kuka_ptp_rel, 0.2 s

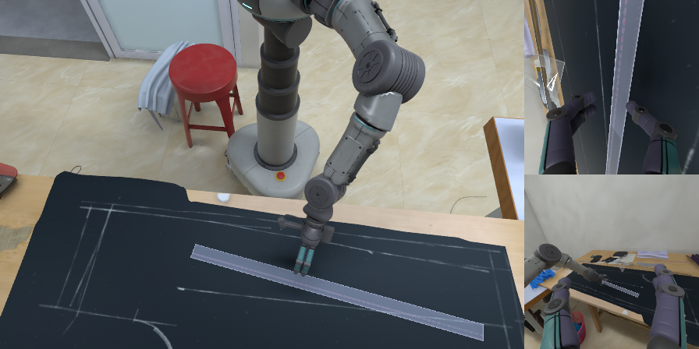R joints 141 35 63 127 -27 14 67, 292 62 396, 34 94 -7, 94 -34 -3, 83, tips 0 -50 96, 8 49 97, -8 49 97. L joints 124 62 1 83 34 14 -69, 367 500 50, 56 34 -75, -62 -43 -66, 30, tips 0 21 96, 8 -21 96, -8 -20 97. Torso joints 321. Camera 527 584 769, -28 -36 -89, -78 63 -1

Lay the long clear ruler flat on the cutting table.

R: PTP_REL {A1 -0.11, A2 0.03, A3 0.04, A4 -0.07, A5 -0.07, A6 -0.07, A7 0.00}
L: PTP_REL {A1 10.09, A2 -9.20, A3 -14.37, A4 5.99, A5 9.37, A6 -5.41, A7 -0.09}
L: GRIP(51.9)
L: SET_thumb({thumb_x 0.0, thumb_y 7.2, thumb_z 0.0})
L: SET_index({index_x 0.0, index_y -7.1, index_z 0.1})
L: SET_middle({middle_x 0.0, middle_y -6.9, middle_z 0.1})
